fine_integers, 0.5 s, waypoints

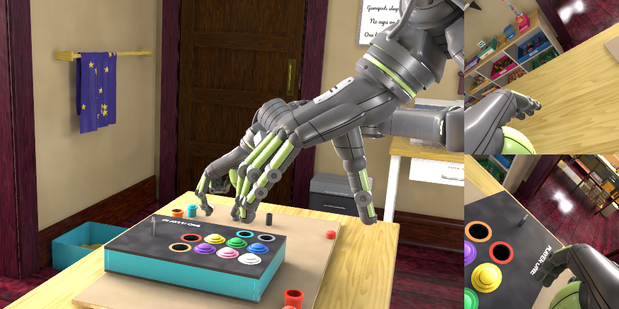R 553 -262 102, -1 1 -100, 100 -9 -1, 38, tips 15 20 124, 24 73 125, 6 73 125, -10 41 66, -22 39 59. L 423 267 293, 0 0 -100, -100 0 0, 96, tips 15 12 123, 21 -106 124, 4 -106 125, -13 -107 122, -28 -104 102. Base. Camera 469 773 461, 6 -97 -23, -100 -8 5
55335,-26211,10196,-23138,-21051,-19,3793,1503,2037,12425,2376,7323,12509,611,7337,12516,-964,4053,6574,-2179,3903,5927,42313,26684,29251,22198,-22188,-14,9600,1506,1201,12308,2108,-10566,12424,400,-10619,12530,-1252,-10691,12154,-2812,-10437,10222,0,0,0

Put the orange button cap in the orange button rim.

60422,-37387,5574,-23984,-20231,-119,3719,1503,2108,12394,2396,7325,12528,608,7325,12510,-965,4059,6556,-2164,3889,5928,42271,26630,29279,22190,-22179,-21,9600,1506,1201,12308,2108,-10566,12424,400,-10619,12530,-1252,-10691,12154,-2812,-10437,10222,3,-3,0
